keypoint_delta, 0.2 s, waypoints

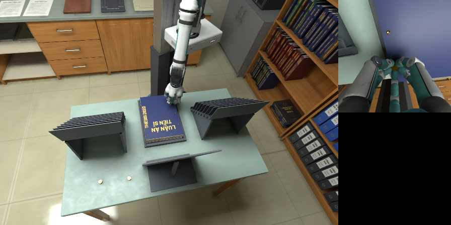R 93 901 711, 0 100 0, -62 0 78, 15, tips 0 -15 145, 15 -4 145, 9 13 146, -9 13 146, -15 -4 146. Base. Camera 978, 6 82 57, 100 -8 0

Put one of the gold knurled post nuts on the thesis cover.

R500497500488499508512500489t500506497i491504494m494491494r507490494l511502494 B500500500
